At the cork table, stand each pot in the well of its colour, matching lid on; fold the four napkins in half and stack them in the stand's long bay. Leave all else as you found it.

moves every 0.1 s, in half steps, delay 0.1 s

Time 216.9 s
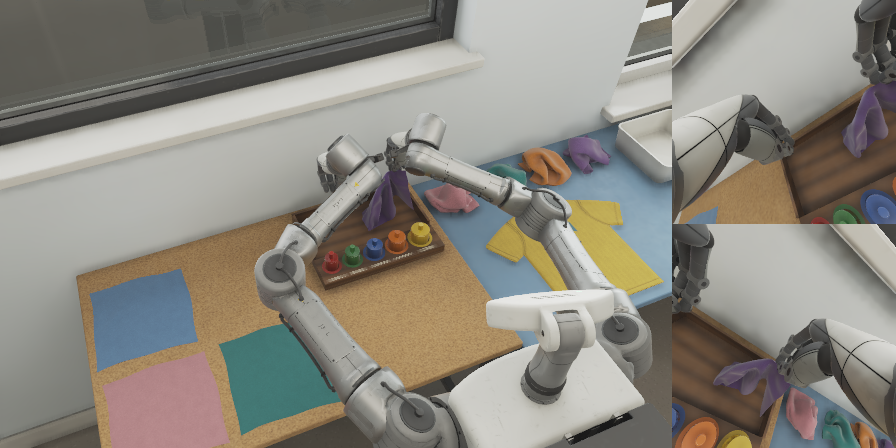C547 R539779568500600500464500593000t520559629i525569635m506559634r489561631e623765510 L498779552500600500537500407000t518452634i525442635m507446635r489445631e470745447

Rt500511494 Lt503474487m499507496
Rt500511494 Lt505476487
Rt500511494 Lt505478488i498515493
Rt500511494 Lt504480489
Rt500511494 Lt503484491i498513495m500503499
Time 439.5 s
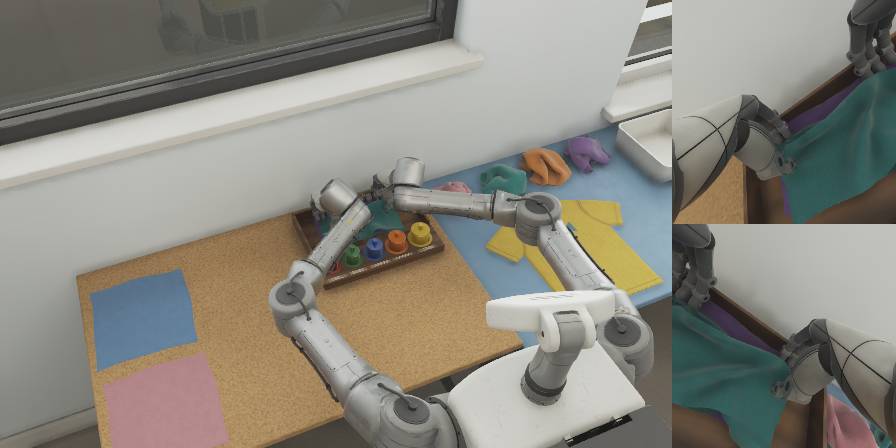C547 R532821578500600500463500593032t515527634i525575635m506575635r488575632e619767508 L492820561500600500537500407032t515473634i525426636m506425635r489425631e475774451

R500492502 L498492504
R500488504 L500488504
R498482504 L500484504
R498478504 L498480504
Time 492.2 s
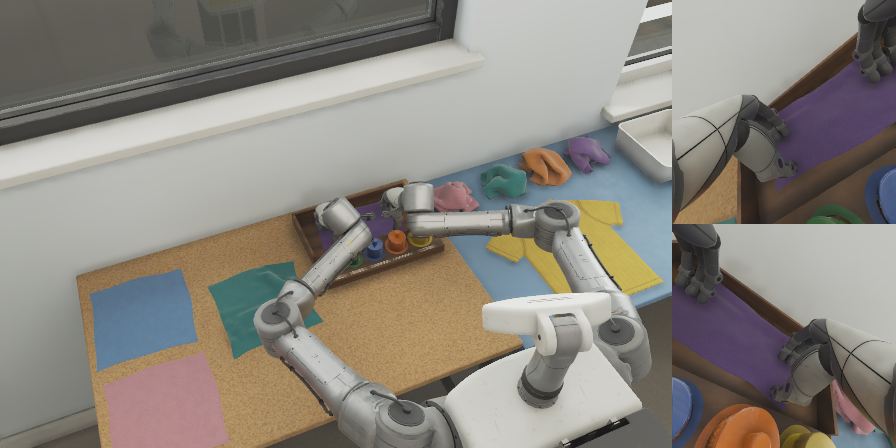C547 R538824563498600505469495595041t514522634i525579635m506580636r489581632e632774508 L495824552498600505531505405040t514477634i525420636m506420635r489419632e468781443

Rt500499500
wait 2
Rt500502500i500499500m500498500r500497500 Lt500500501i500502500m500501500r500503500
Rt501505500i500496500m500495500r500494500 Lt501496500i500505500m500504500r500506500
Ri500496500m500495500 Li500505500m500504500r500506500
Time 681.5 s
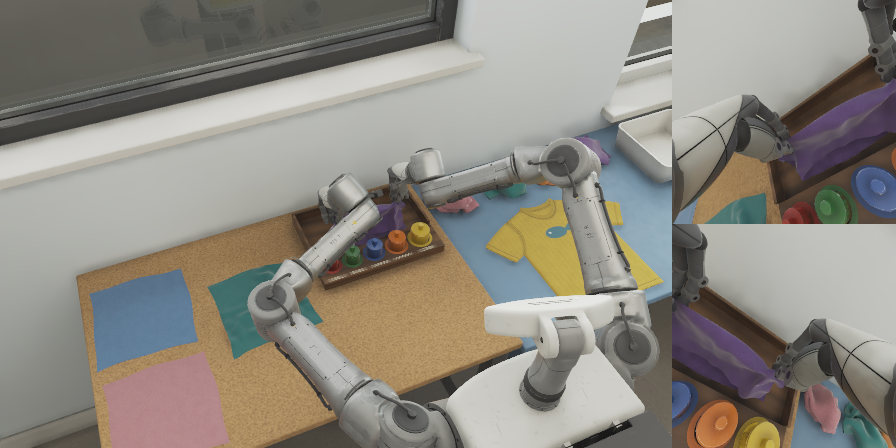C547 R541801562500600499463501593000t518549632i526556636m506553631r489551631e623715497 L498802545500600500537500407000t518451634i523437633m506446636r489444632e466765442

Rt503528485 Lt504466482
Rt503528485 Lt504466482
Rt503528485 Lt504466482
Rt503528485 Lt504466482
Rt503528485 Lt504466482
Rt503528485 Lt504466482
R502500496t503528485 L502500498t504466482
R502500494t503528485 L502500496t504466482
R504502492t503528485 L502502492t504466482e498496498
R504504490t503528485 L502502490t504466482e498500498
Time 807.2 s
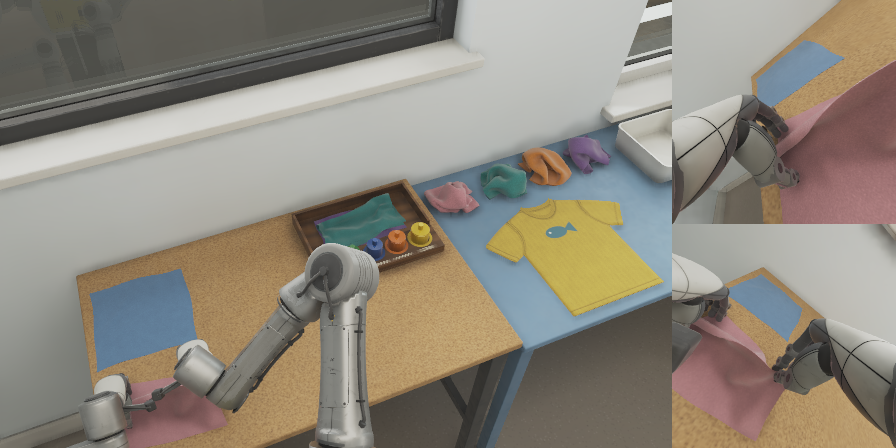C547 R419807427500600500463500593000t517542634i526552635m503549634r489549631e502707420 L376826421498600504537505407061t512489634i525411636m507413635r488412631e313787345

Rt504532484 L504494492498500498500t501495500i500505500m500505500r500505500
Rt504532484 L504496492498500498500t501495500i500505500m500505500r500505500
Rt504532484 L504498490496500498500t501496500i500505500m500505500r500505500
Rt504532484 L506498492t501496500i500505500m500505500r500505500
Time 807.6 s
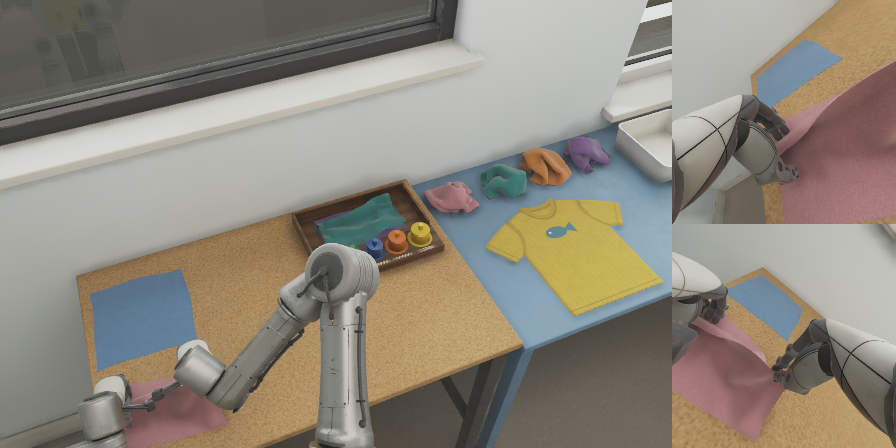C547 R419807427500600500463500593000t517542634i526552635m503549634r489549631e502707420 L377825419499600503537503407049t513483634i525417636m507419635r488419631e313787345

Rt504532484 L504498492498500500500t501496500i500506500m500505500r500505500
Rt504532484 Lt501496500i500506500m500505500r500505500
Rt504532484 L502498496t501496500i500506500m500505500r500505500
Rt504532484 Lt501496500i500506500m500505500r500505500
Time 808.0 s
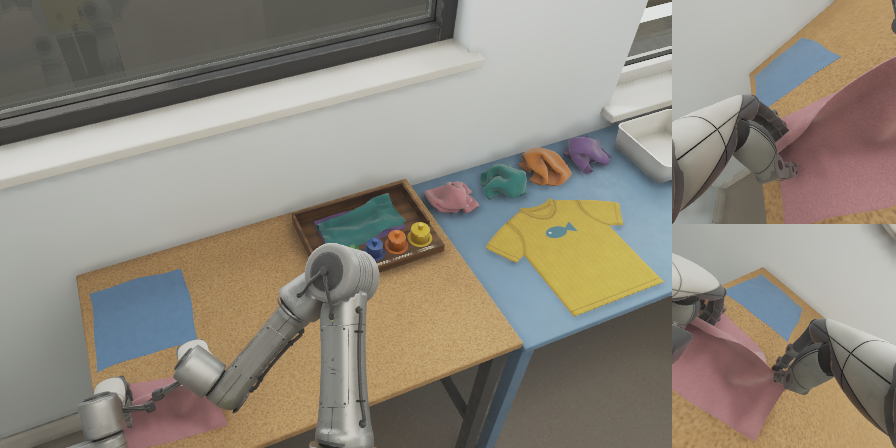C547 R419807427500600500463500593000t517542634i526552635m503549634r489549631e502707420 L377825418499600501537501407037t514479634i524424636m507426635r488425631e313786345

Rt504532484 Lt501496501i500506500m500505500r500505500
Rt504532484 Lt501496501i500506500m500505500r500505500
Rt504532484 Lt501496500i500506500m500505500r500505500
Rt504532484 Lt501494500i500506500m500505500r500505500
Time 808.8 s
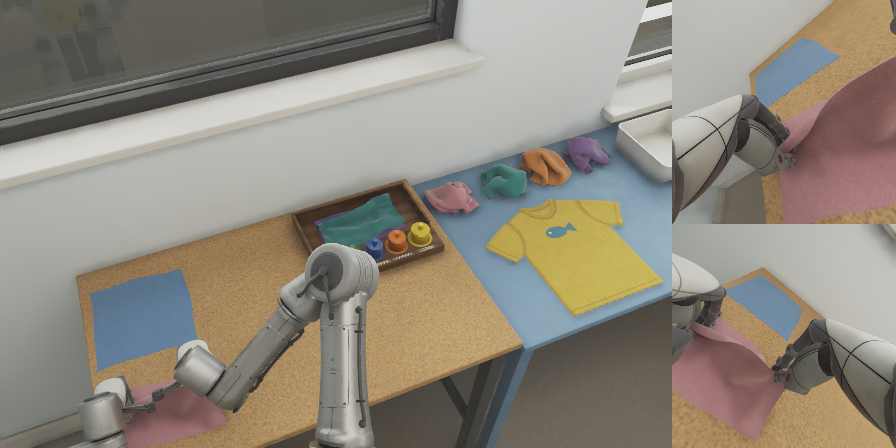C547 R419807427500600500463500593000t517542634i526552635m503549634r489549631e502707420 L378825418499600501537501407012t516467634i525439636m507438635r488438631e313786345

Rt504532484 Lt501495500i500507499m500505500r500505500
Rt504532484 Lt501495500i500507498m500505500r500505500
Rt504532484 Lt501495500m500506500r500506500
Rt504532484 Lt501494500m500506500r500505500
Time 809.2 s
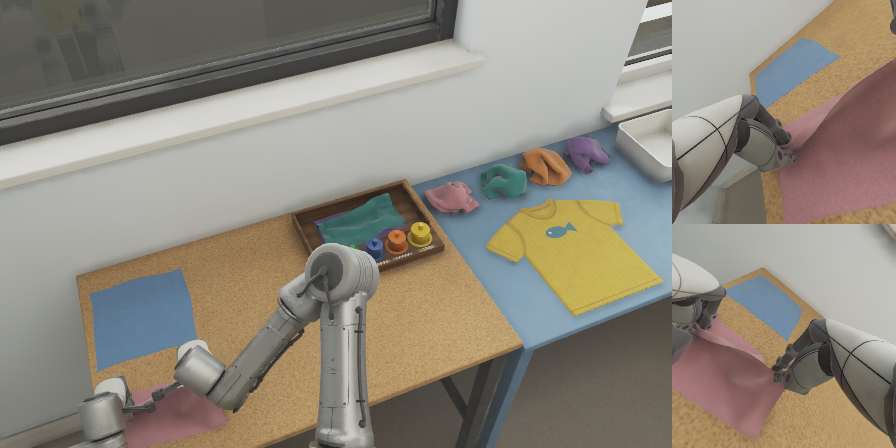C547 R419807427500600500463500593000t517542634i526552635m503549634r489549631e502707420 L378825418499600501537501407000t516462635i525447635m507444636r488444632e313786346

Rt504532484 Lt501493499
Rt504532484 Lt501492498i499502499m500503498
Rt504532484 Lt503478492i497510496m499508495
Rt504532484 Lt504466485i495517492m499512493
Rt504532484 Lt505462481i494520490m498514492
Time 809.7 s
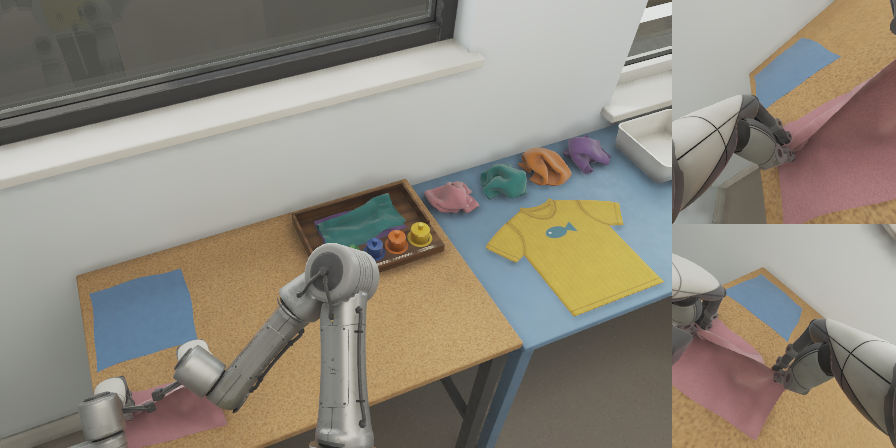C547 R419807427500600500463500593000t517542634i526552635m503549634r489549631e502707420 L378825418499600501537501407000t517461635i525447635m507446637r488449632e313786346

Rt504532484 Lt505463482m497513493
Rt504532484 Lt505463482
Rt504532484 Lt505463482
Rt504532484 Lt505463482
Rt504532484 Lt505463482
Rt504532484 Lt505463482
Rt504532484 Lt505463482
Rt504532484 Lt505463482
Rt504532484 Lt505463482
Rt504532484 Lt505463482
Rt504532484 Lt505463482
Rt504532484 Lt505463482
Rt504532484 Lt505463482
Rt504532484 Lt505463482
Rt504532484 Lt505463482
Rt504532484 Lt505463482
Rt504532484 Lt505463482
Rt504532484 Lt505463482
Rt504532484 Lt505463482
Rt504532484 Lt505463482
Rt504532484 Lt505463482
Rt504532484 Lt505463482
Rt504532484 Lt505463482
Rt504532484 Lt505463482
Rt504532484 Lt505463482
Rt504532484 Lt505463482
Rt504532484 Lt505463482
Rt504532484 Lt505463482
Rt504532484 Lt505463482
Rt504532484 Lt505463482
Rt504532484 Lt505463482
Rt504532484 Lt505463482
Rt504532484 Lt505463482
Rt504532484 Lt505463482
Rt504532484 Lt505463482
Rt504532484 Lt505463482
Rt504532484 Lt505463482
Rt504532484 Lt505463482
Rt504532484 Lt505463482
Rt504532484 Lt505463482
Rt504532484 Lt505463482
Rt504532484 Lt505463482
Rt504532484 Lt505463482
Rt504532484 Lt505463482
Rt504532484 Lt505463482
Rt504532484 Lt505463482
Rt504532484 Lt505463482
Rt504532484 Lt505463482
Rt504532484 Lt505463482
Rt504532484 Lt505463482
Rt504532484 Lt505463482
Rt504532484 Lt505463482
Rt504532484 Lt505463482
Rt504532484 Lt505463482
Rt504532484 Lt505463482
Rt504532484 Lt505463482
Rt504532484 Lt505463482
Rt504532484 Lt505463482
Rt504532484 Lt505463482
Rt504532484 Lt505463482
Rt504532484 Lt505463482
Rt504532484 Lt505463482
Rt504532484 Lt505463482
Rt504532484 Lt505463482
Rt504532484 Lt505463482
Rt504532484 Lt505463482
Rt504532484 L502496498t505463482
Rt504532484 Lt505463482
Rt504532484 L500494496t505463482
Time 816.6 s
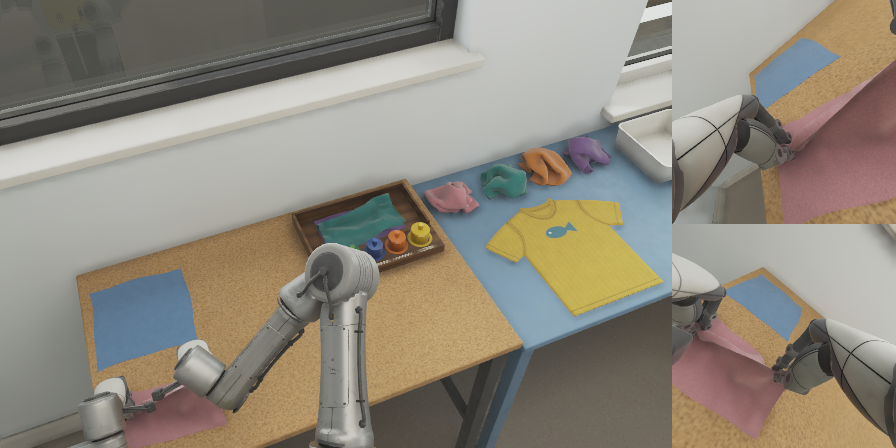C547 R419807427500600500463500593000t517542634i526552635m503549634r489549631e502707420 L378825418499600501537501407000t517460635i525447635m509445637r488449632e313786346

Rt504532484 L500490494t505463482
Rt504532484 L502486494t505463482
R502500500t504532484 L502484494498500500500t505463482
Rt504532484 L500482492t505463482
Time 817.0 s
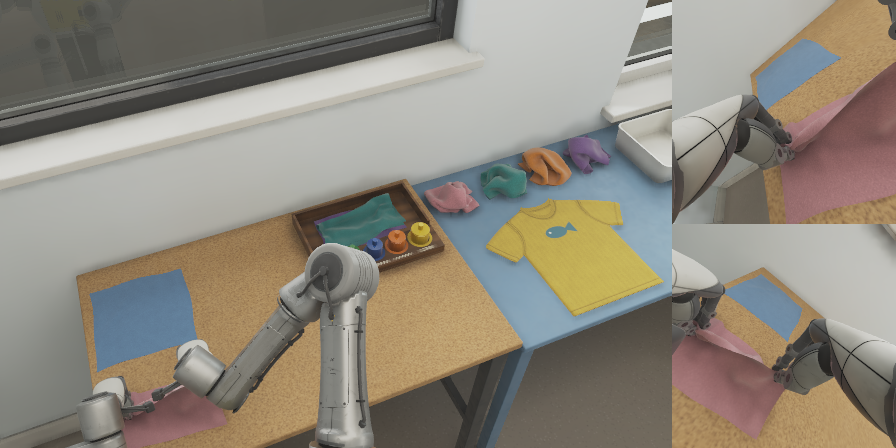C547 R419807427500600500463500593000t517542634i526552635m503549634r489549631e502707420 L378823417500600501537501407000t517460635i525447635m509446637r488449632e312785346

Rt504532484 L500480492t505463482
R502498498t504532484 L500480490t505463482
Rt504532484 L502482490t505463482
R502500500t504532484 L502480490t505463482
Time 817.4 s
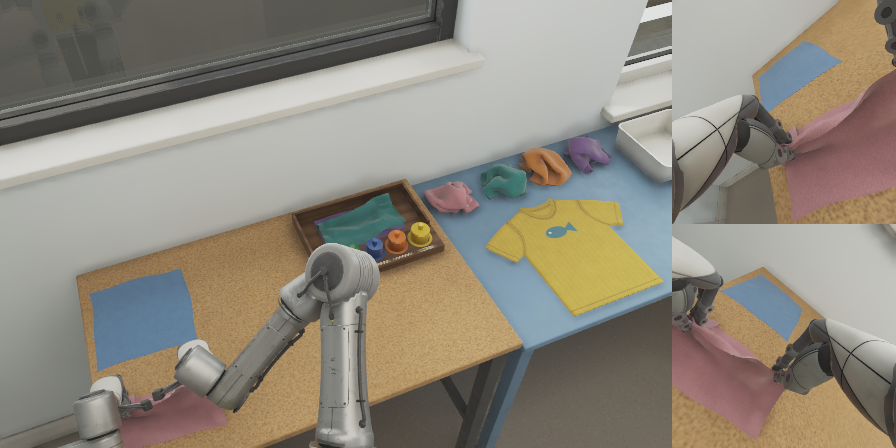C547 R419807427500600500463500593000t517542634i526552635m503549634r489549631e502707420 L377820416499600500537501407000t517460635i525447635m509446637r488449632e312783345

Rt504532484 L500480492t505463482
R504500500t504532484 L500480492498500498500t505463482
Rt504532484e500498500 L500482492t505463482
Rt504532484 L502482492t505463482
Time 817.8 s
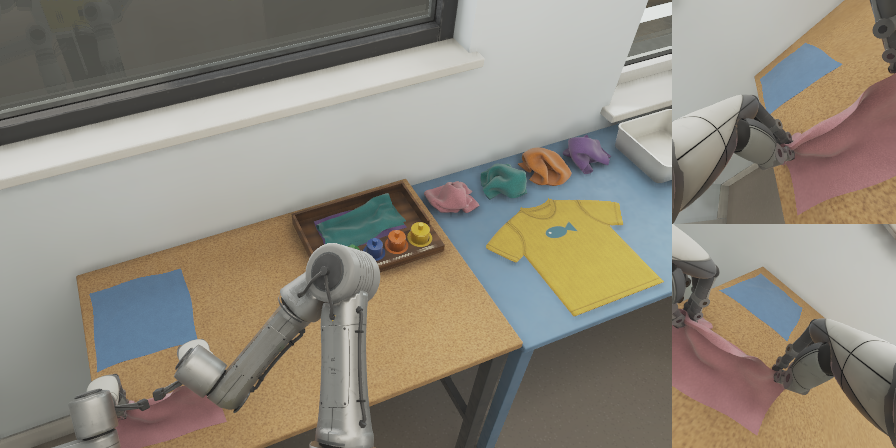C547 R419807428500600500463500593000t517542634i526552635m503549634r489549631e502707420 L377816414500600500537500407000t517460635i525447635m509446637r488449632e311781345

Rt504532484 L502484492t505463482
R502500500500500502500t504532484 L502488494t505463482
Rt504532484 L500494496t505463482
Rt504532484 L500496498t505463482e498490500
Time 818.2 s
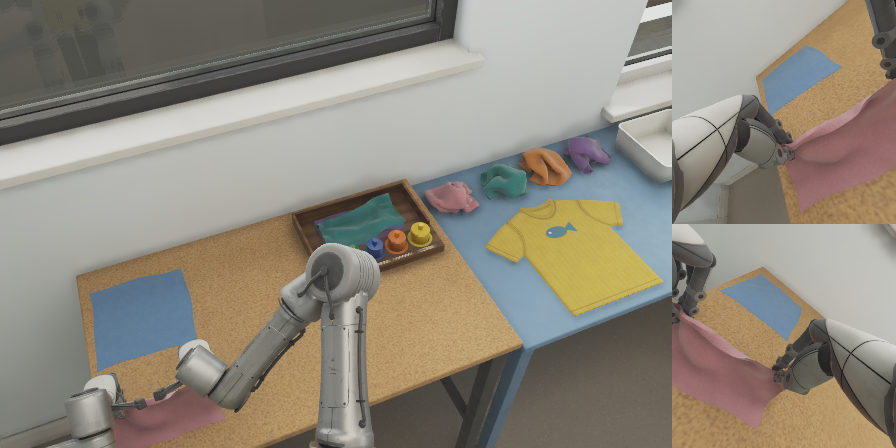C547 R419807428500600500463500593000t517542634i526552635m503549634r489549631e502707420 L377813413501600500537500407000t517460635i525447635m509446637r488449632e310779345

Rt504532484 Lt505463482
Rt504532484 Lt505463482
Rt504532484 Lt505463482
Rt504532484 Lt505463482
Rt504532484 Lt505463482
Rt504532484 Lt505463482
Rt504532484 Lt505463482
Rt504532484 Lt505463482
Rt504532484 Lt505463482
Rt504532484 Lt505463482
Rt504532484 Lt505463482
Rt504532484 Lt505463482
Rt504532484 Lt505463482
Rt504532484 Lt505463482
Rt504532484 Lt505463482
Rt504532484 Lt505463482
Rt504532484 Lt505463482
Rt504532484 Lt505463482
Rt504532484 Lt505463482
Rt504532484 Lt505463482
Rt504532484 Lt505463482
Rt504532484 Lt505463482
Rt504532484 Lt505463482
Rt504532484 Lt505463482
Rt504532484 Lt505463482
Rt504532484 Lt505463482
Rt504532484 Lt505463482
Rt504532484 Lt505463482
Rt504532484 L502496498t505463482
R502494498t504532484 L502492498t505463482
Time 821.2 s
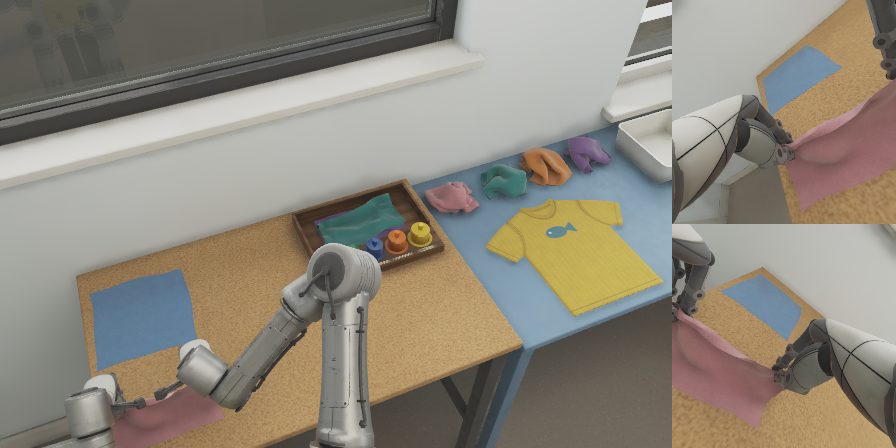C547 R419807428499600500463500593000t517542634i526552635m503549634r489549631e502707420 L377813413500600500537499407000t517460635i525447635m509446637r488449632e310778345

R502486498t504532484 L502486498t505463482
R500476498t504532484 L502478498t505463482
R500468500t504532484 L502468498t505463482
R500458500500500498500t504532484 L500458498t505463482
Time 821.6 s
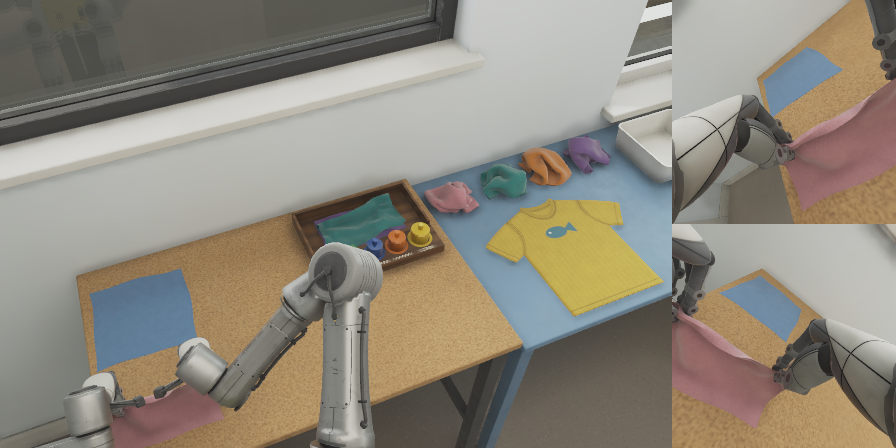C547 R419805428499600500463500593000t517542634i526552635m503549634r489549631e503706419 L377810413501600500537500407000t517460635i525447635m509446637r488449632e310776346

R500452500t504532484e507464476 L500452498t505463482
R498448502t504532484e509462474 L500446502t505463482
R498446506t504532484e511466476 L500444504500502502500t505463482
R496446514t504532484e509472478 L498446510502502502500t505463482
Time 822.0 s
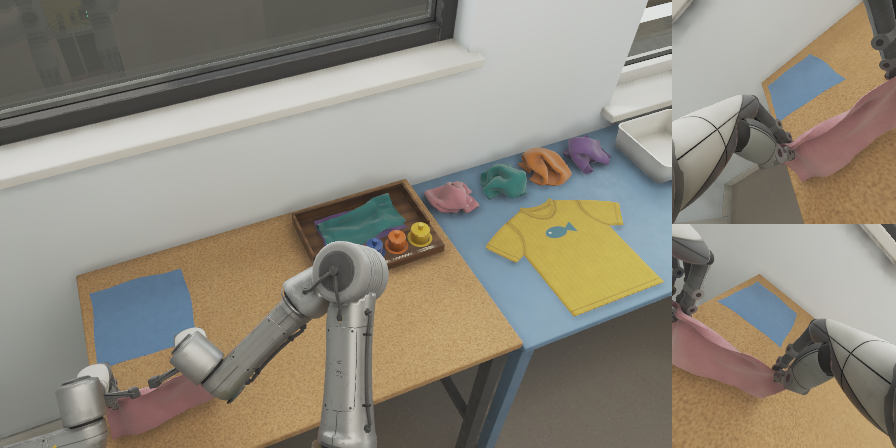C547 R419795428500600500463500593000t517542634i526552635m503549634r489549631e505698414 L377800413501600500537500407000t517460635i525447635m509445637r488449632e310770347

R494448518t504532484e508478480 L496448516t505463482
R491450522502498500500t504532484e506482484 L492450520502500500500t505463482
R489454526504498502500t504532484e502484488 L491452522504500502500t505463482
R489456528504500502500t504532484e498488490 L489454526t505463482
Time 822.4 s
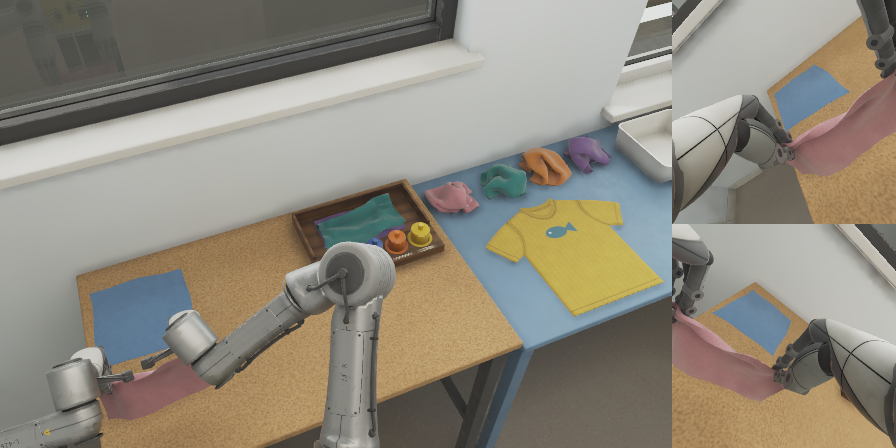C547 R417784432500600500462500593000t517543633i526552635m503549634r489549631e508693409 L376789416500600501536501407000t517460635i525447635m509445637r488449632e311763349

R487458530504500502500t504532484 L489456530504500502500t505463482
R487462534504500502500t504531484 L487460534504500502500t505463482
R487466536504500500500t504531485 L487464534504500502500t505463482
R485472538506500500500t504531485 L485470536504500502500t505463482
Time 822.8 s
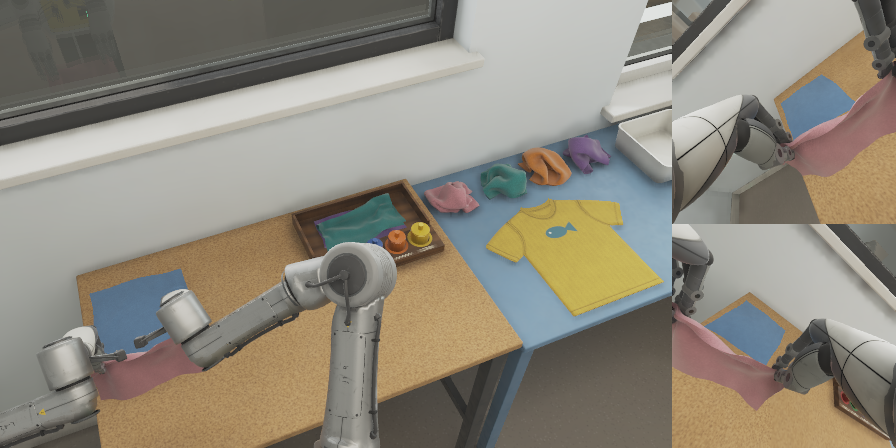C547 R414775440499600503462497593000t517544633i526553636m503549634r489549631e508691407 L373780423498600503536504407000t517460635i525447635m509446637r488449632e312758351

R483476540506502502500t504531485 L483476540506500502500t505463482
R483482542t504531484 L483482542506500502500t505463482
R483486544504500502500t504531484e480508508 L483486544506498502500t505463482
R481490546506500504500t504531484e478510511 L483490546506498502500t505463482
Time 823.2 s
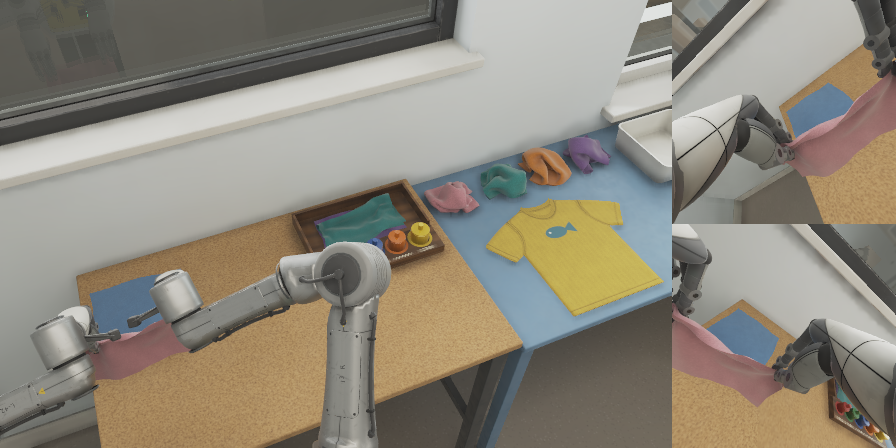C547 R411770449498600505463494593000t518544633i526553636m503549634r489549631e505691408 L369775432497600506536507407000t517460635i525447635m509446637r488449632e314756353

R481494548506500504500t504531484e476514515 L481494546506500502500t505463482
R481498550506500502500t504531484 L481496548t505463482
R481498550506500502500t504531484 L481498548506500502500t505463482
R481496548506500502500t504531484 L479498551t505463482
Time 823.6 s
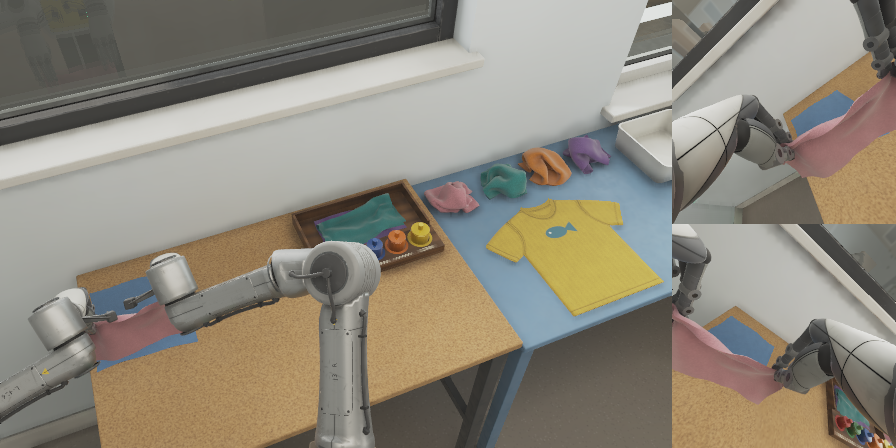C547 R406769460497600509463491592000t517544633i526553636m503549634r489549631e501693410 L365774443496600509537509407000t517460635i525447635m509446637r488449632e316756356

R481496548506500504500t504531484 L481498548506500502500t505463482
R479496549t504531484 L481498548506500502500t505463482
R481496548504500502500t504531484e468520513 L481498548506500502500t505463482
R481498546506500502500t504531484e470518511 L481496546506500502500t505463482e514498516
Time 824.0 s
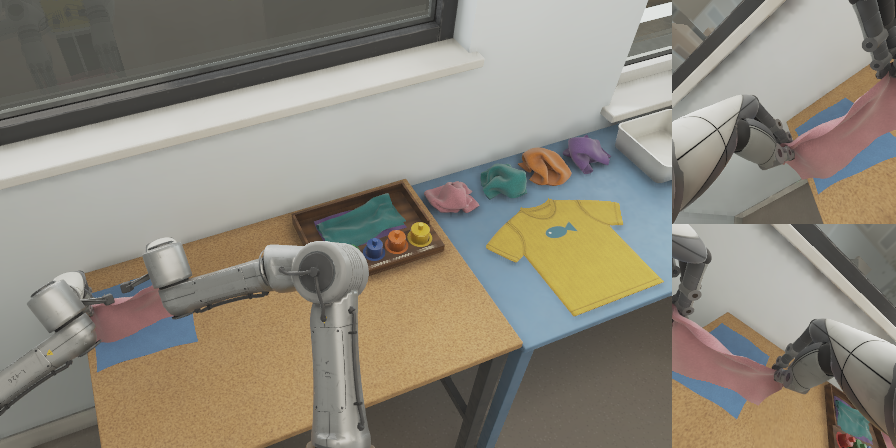C547 R402769471496599512463488592000t517544633i526553636m503549634r489549631e496697413 L360774455495599512537513408000t517460635i525447635m509446637r488449632e319756359

R483496542506500504500t504531484e472520513 L483496542506500502500t505463482
R487496536t504531484 L485496536506500502500t505463482
R489498528504500502500t504531484 L491498528t505463482
R492498520t504531484 L494498520504500502500t505463482
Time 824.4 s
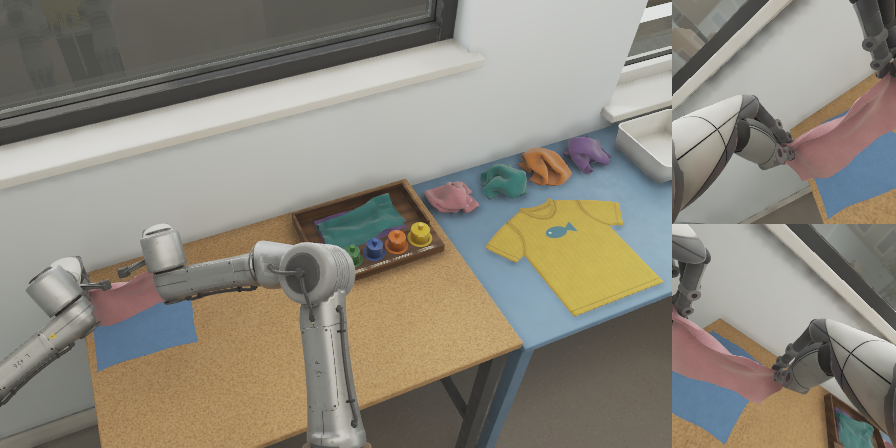C547 R398769481495599514463485592000t517544633i526553635m503549634r489549631e491700415 L356773465494599515536516408000t517460635i525447635m509446637r488449632e322756362

R496496512t504531484 L494498512t505463482
R498498504t504531484 Lt505463482
R500498500502500502500t504531484 Lt505463482
Rt504531484 L502498498t505463482
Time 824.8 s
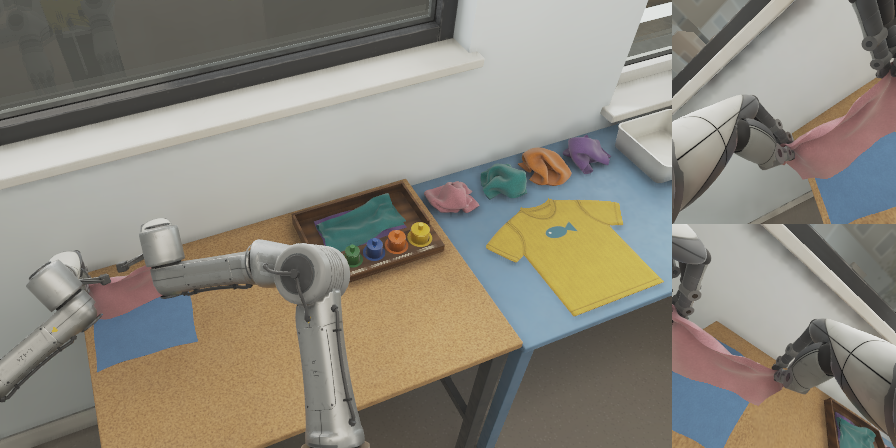C547 R396769485494599515463484591000t517544633i526553635m503549634r489549631e489702416 L355773468493599516536517408000t517460635i525447635m509446637r488449632e323756364

Rt504531484 Lt505463482
Rt504531484 Lt505463482
Rt504531484 Lt505463482
Rt504531484 Lt505463482
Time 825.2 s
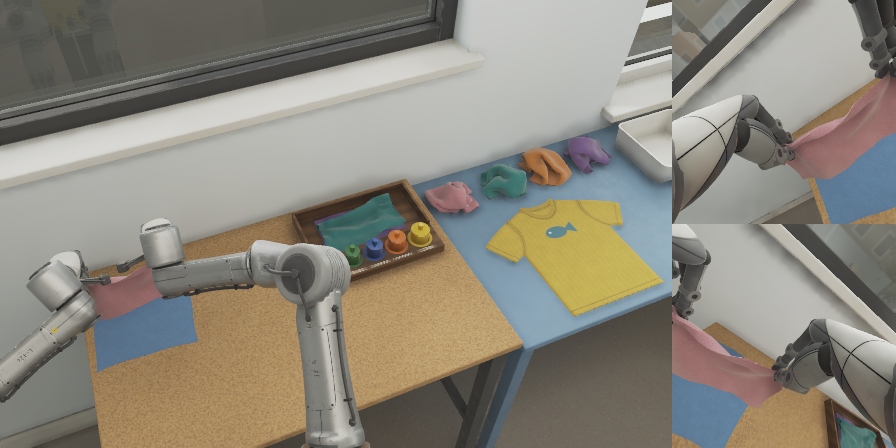C547 R396769485494599516463483591000t517544633i526553635m503549634r489549631e489702416 L355773468493598516536517408000t517460635i525447635m509446637r488449632e323756364

Rt504531484 Lt505463482
Rt504531484 Lt505463482
Rt504531484 Lt505463482
Rt504531484 Lt505463482
Rt504531484 Lt505463482
Rt504531484 Lt505463482
Rt504531484 Lt505463482
Rt504531484 Lt505463482 B500496500
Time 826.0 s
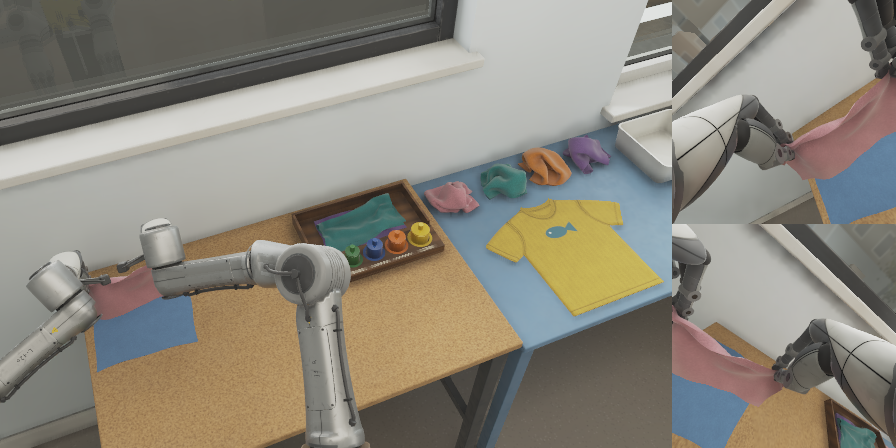C547 R396769485494599516463483591000t517544633i526553635m503549634r489549631e489702416 L355773468494598516536517408000t517460635i525447635m509446637r488449632e323756364

Rt504531484 Lt505463482 B501490500
Rt504531484 Lt505463482 B502483500
Rt504531484 Lt505463482 B503476500
Rt504531484 Lt505463482 B504469500
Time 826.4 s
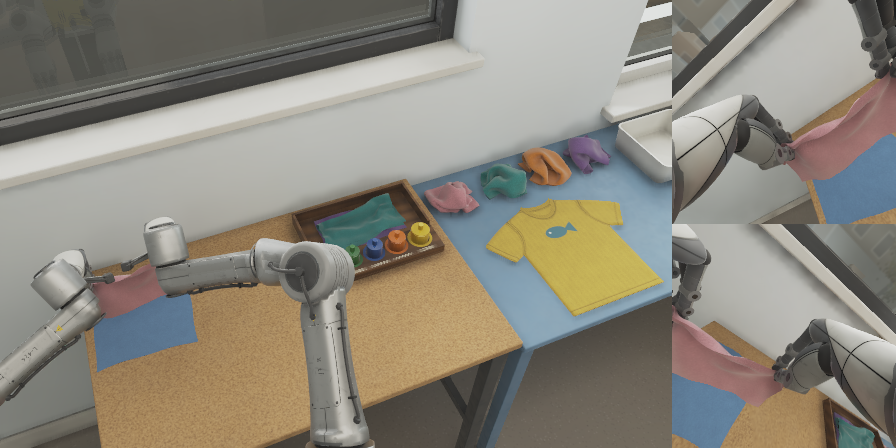C547 R399768486494598516463483591000t517544633i526553635m503549634r489549631e493702418 L358773470494598516536518408000t517460635i525447635m509446637r488449632e327756366

Rt504531484 Lt505463482 B505463500
Rt504531484 Lt505463482 B506458500
Rt504531484 Lt505463482 B506453500
Rt504531484 Lt505463482 B507448500
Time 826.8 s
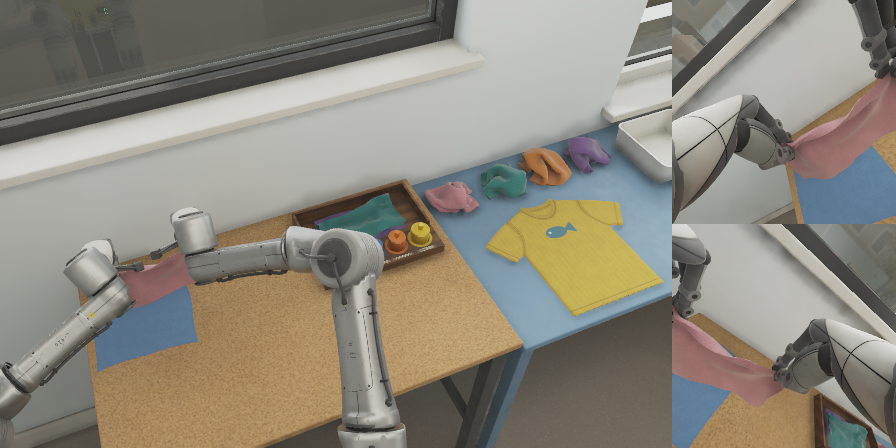C547 R413769494494599516463483591000t517544633i526553635m503549634r489549631e507702426 L372773478494598516536518408000t517460635i525447635m509446637r488449632e340756373

Rt504531484 Lt505463482 B508442500
Rt504531484 Lt505463482 B508438500
Rt504531484 Lt505463482 B508435500
Rt504531484 L504496498t505463482 B509433500
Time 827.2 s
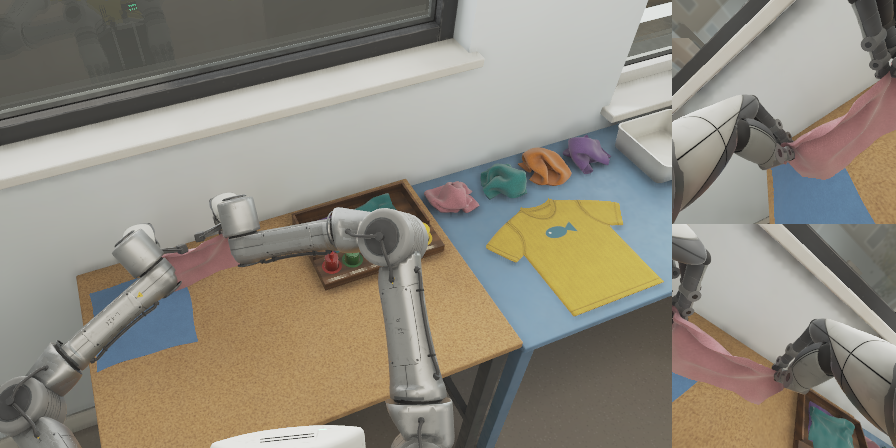C547 R435769506494599516463483591000t517544633i526553635m503549634r489549631e528702438 L394773490494598516536517408000t517460635i525447635m509446637r488449632e362756385

Rt504531484 Lt505463482 B509431500
Rt504531484 Lt505463482 B509429500
Rt504531484 Lt505463482 B509428500
Rt504531484 Lt505463482 B509428500
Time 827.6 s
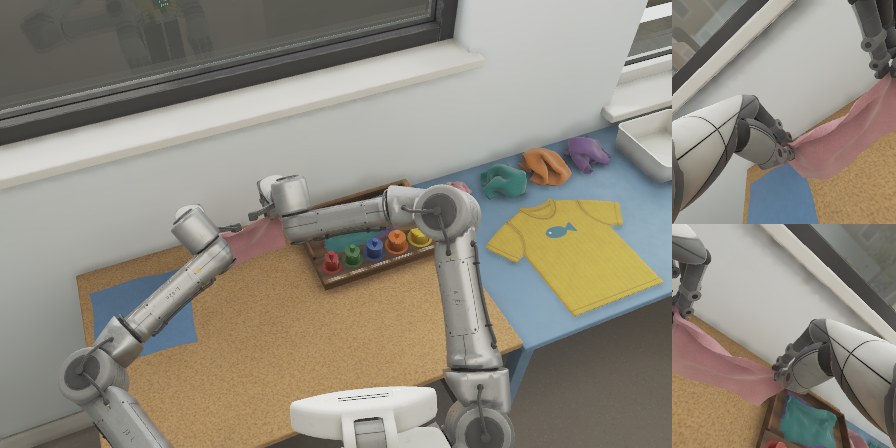C547 R465769523494599516463483591000t517544633i526553635m503549634r489549631e561702456 L424773506494598516536517408000t517460635i525447635m509446637r488449632e395756403

Rt504531484 Lt505463482 B509428500
Rt504531484 Lt505463482 B509430500
Rt504531484 Lt505463482 B509431500
Rt504531484 Lt505463482 B509434500
